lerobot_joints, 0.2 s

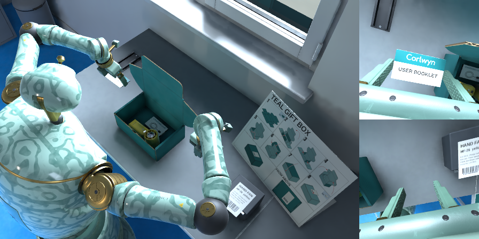R joints 140 66 -119 118 136 -104 81, 466 -318 182, -1 -1 -100, 1 -100 1, 60. L joints 112 57 -91 126 114 -106 106, 498 232 158, 25 2 -97, 6 -100 -1, 104. Torso joints 177. Base. Camera -1 -669 1261, 40 41 -82, 71 -70 0
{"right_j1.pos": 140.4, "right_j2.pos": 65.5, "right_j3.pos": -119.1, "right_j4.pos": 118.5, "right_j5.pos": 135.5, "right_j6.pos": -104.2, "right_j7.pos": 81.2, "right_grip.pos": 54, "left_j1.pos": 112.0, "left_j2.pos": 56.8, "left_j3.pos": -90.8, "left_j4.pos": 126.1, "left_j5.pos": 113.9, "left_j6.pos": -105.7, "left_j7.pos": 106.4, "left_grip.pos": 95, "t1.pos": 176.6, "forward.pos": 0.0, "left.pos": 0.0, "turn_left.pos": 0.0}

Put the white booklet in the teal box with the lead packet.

{"right_j1.pos": 140.4, "right_j2.pos": 65.6, "right_j3.pos": -119.1, "right_j4.pos": 118.5, "right_j5.pos": 135.5, "right_j6.pos": -104.2, "right_j7.pos": 81.2, "right_grip.pos": 54, "left_j1.pos": 113.7, "left_j2.pos": 45.0, "left_j3.pos": -92.8, "left_j4.pos": 126.5, "left_j5.pos": 116.1, "left_j6.pos": -105.8, "left_j7.pos": 116.9, "left_grip.pos": 86, "t1.pos": 176.6, "forward.pos": 0.1, "left.pos": 0.0, "turn_left.pos": 0.0}
